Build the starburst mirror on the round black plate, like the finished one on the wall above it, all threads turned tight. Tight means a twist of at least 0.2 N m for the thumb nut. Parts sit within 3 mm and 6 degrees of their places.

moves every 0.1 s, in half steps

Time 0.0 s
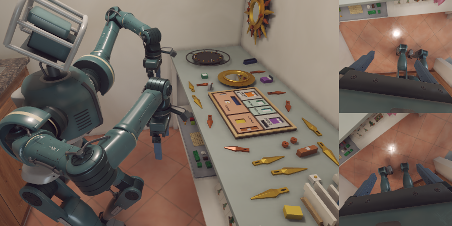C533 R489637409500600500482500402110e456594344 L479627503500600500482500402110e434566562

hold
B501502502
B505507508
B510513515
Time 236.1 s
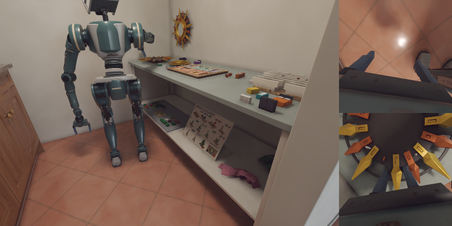C526 R431555748533594504509501400042e453508683 L294702577500600500596500528110e298572576

R546448481499496497500
R572470467499494497500
R595488457499494497500
R608496451501492498500
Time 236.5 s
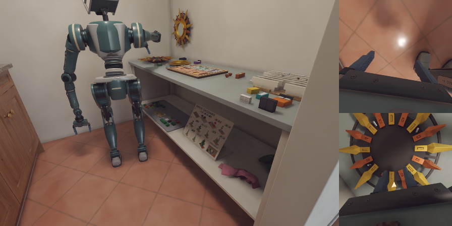C526 R447549740535594506513501401039e469506679 L294702577500600500596500528110e298572576

R613500448500492496500
R615502449500492496500
R613502448499492497500
R613500448499492497500
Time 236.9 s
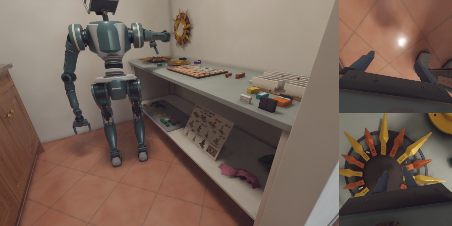C526 R471549729536593508519501402039e491506666 L294702577500600500596500528110e298572576

R613500448500492496500
R613500450500492496500
R611500450499492497500
R603500453499492497500
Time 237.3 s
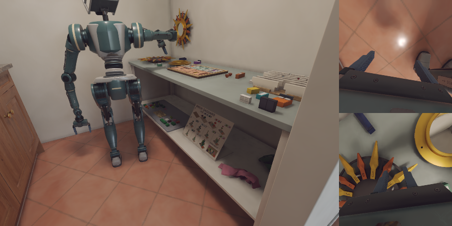C526 R494549718538592511525501403039e506504649 L294702577500600500596500528110e298572576

R579500466499494497500
R551500478499496497500
R522500491
hold
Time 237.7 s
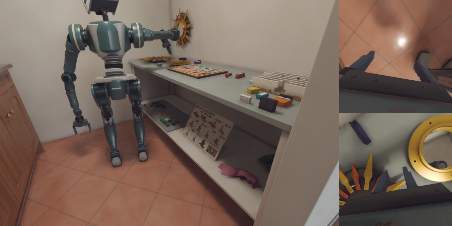C526 R503549714539591511528500404039e511503640 L294702577500600500596500528110e298572576

R500500500
hold
B499500499
B495499494
B488497483
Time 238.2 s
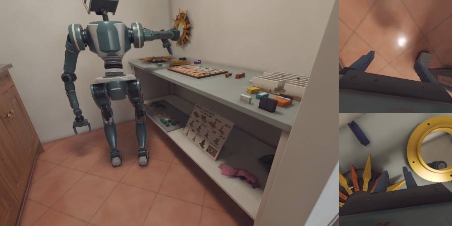C526 R505549712539591510527499404039e512503638 L294702577500600500596500527110e298572576

B478495469
B469493456
B461492446
B455491437
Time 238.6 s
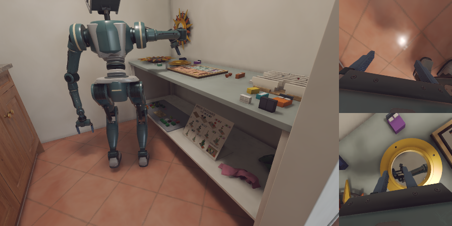C526 R528549683540591505513499401039e524503613 L301702577500600500599500514110e304571576

B449490429
B446489424
B444489421
B443490421
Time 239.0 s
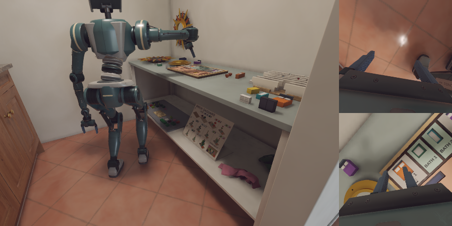C526 R558549628540591496491500400039e538503563 L313701576500600500600500491110e315572574

B444490423
B447491427
B452491432
B458492440
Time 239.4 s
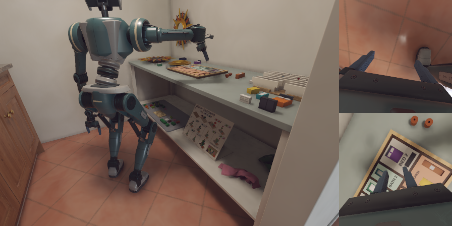C526 R573549572539591488471500404039e540503510 L323702572500600500596500471110e325572569

B465493450
B473494462
B482496474
B491498487
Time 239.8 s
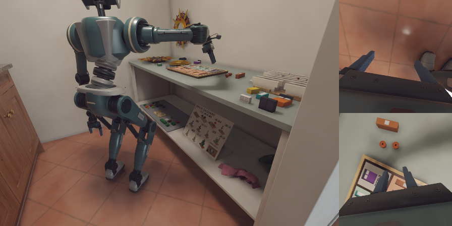C526 R577549544537591484461500408039e536503482 L328701569500600500592500461110e330572566

B498498495
B501495495
B500490488
B499486481
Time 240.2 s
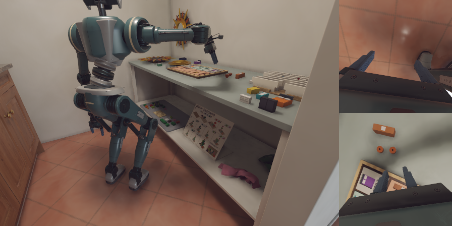C526 R580549539537591483459500409039e537503478 L331702570500600500591500459110e332572566

B498482475
B498478469
B497474464
B497470460
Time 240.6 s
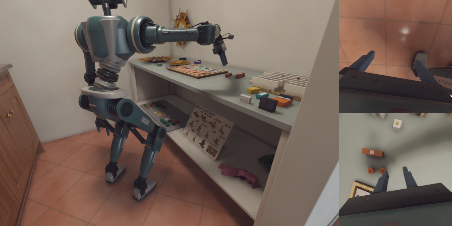C526 R590549517535591480450500413039e542503462 L346702572500600500587500451110e345572568

B497468456
B496466453
B496464450
B496462448
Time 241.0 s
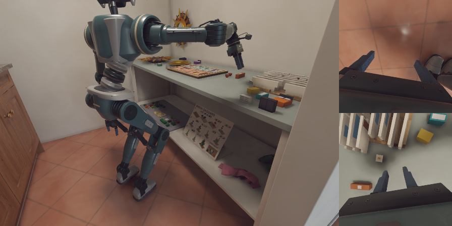C526 R602549484532591475439500421039e546503437 L368702571500600500579500439110e366572568

B496461446
B496461446
B496461447
B496462448
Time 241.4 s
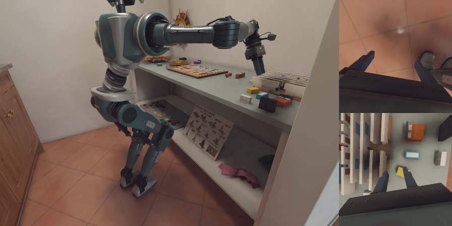C526 R610549444528591470427500431039e547503407 L392702568500600500569500427110e390572565

B496463449
B496464451
B496466454
B497469457
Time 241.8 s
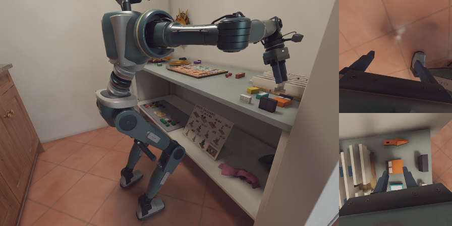C526 R611549408523591467418500442039e544503379 L413701561500600500558500418110e411572558

B498473462
B498477467
B498480472
B498484477
